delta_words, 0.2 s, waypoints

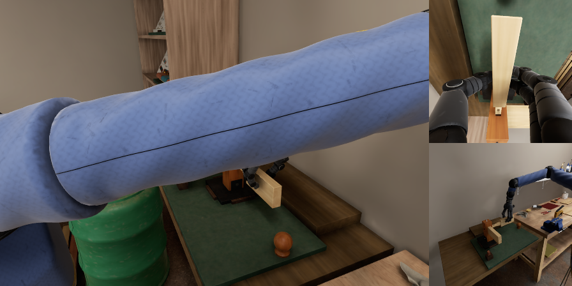R 142 451 788, -10 97 23, -93 -2 -36, 24, tips 0 -23 176, 15 23 178, -15 24 177. Base. Camera 606, -1 38 93, 100 2 0

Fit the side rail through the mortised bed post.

R left 1 down 1 away 2 tipaway 0 close 14t500521491i500482494m500483494 B500500500
